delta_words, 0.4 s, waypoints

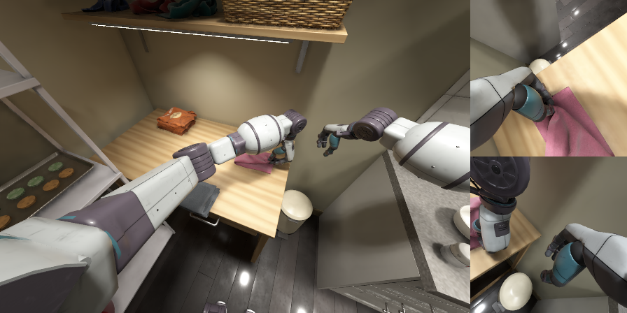R 419 524 522, -1 100 -1, 0 1 100, 37, tips 21 29 153, 30 87 155, 6 87 155. L 199 644 556, -57 79 23, -73 -61 30, 0, tips 22 -51 152, 30 -69 155, 7 -64 153. Base. Head 12 48. Camera 1507, 0 74 67, 100 0 0

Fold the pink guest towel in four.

R right 0 tipnear 1 open 1t500500500i500499500m500499500 L right 3 up 1 near 2 tipleft 1 open 2t499505501i500498500m499494502 B500500500
